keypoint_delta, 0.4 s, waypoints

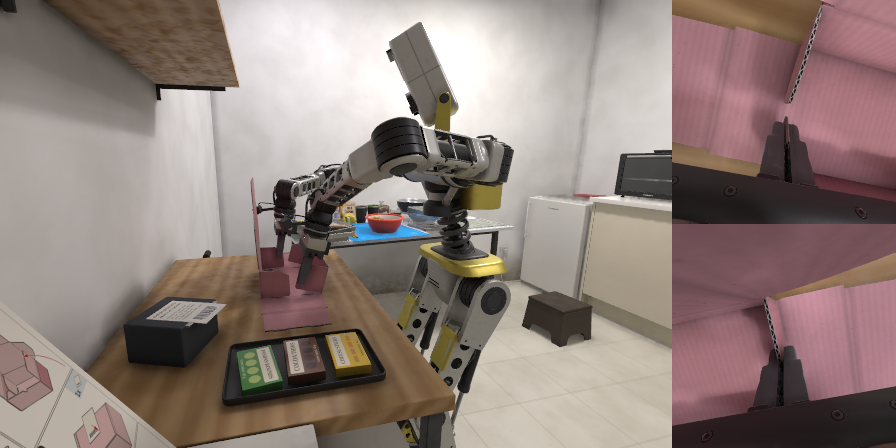R -185 301 1012, -15 99 -4, -24 0 97, 2. L -89 303 797, -29 96 -7, -24 0 97, 3. Base. Camera 1202, 0 20 98, 100 0 0

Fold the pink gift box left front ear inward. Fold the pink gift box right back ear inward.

R497511500505501495503501504 L504521502478493510485493480 B500500500
